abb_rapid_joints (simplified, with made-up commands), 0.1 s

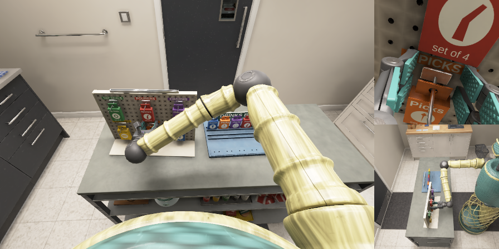R joints 91 0 59 105 18 94 -56, 716 215 158, 94 0 -35, 0 -100 0, 56. Torso joints 767. Base. Camera 130 3 796, 69 2 -73, 3 -100 0
MoveAbsJ [91.0,-0.2,58.9,105.5,18.2,94.1,-55.6], v10, fine, tool0;
g_MoveTo 56.1;
Set_torso [767.0];
Set_base [0.0,0.0,0.0];

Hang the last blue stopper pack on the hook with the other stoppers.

MoveAbsJ [91.2,0.2,60.2,108.6,19.2,96.4,-56.1], v150, fine, tool0;
Set_base [-0.1,0.0,0.0];
